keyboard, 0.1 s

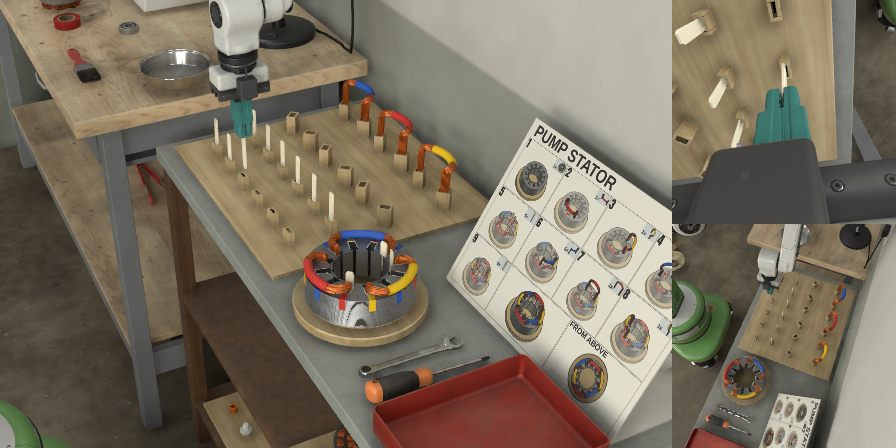R -177 865 1635, 0 100 0, -90 0 -44, 2. Base. Camera 1007, -1 55 84, 100 1 0

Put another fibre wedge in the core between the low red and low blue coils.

> d12 r10 s23 e2 x2
